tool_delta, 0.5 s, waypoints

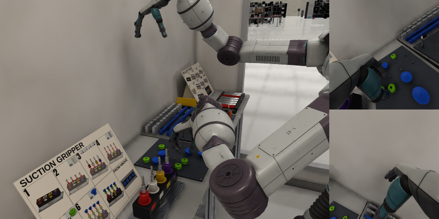R -70 87 1225, 0 100 0, -91 0 42, 119, tips 21 -14 152, 30 130 154, 6 130 155. L 70 587 1011, 0 100 -1, 91 0 -42, 42, tips 21 -27 153, 33 -89 154, 9 -89 155. Base. Camera 670, -1 36 93, 100 4 0

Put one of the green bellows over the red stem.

R500501501 L500499559t500500500i500501500m500500500 B500500500
